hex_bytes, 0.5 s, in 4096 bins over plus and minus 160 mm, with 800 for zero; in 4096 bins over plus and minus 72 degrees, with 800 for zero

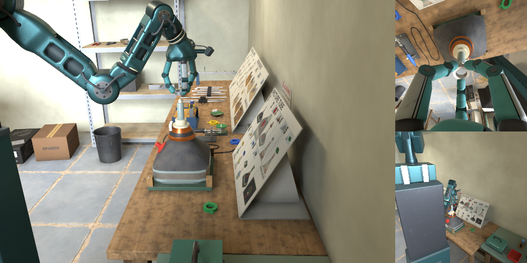R -55 272 1092, 0 100 0, -75 0 -66, 27, tips 0 -15 153, 14 8 153, -29 17 154. Base. Camera 1332, -1 36 93, 100 3 0

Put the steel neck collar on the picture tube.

7FF8098B0800800800EAB800800800800800800800800800800800800
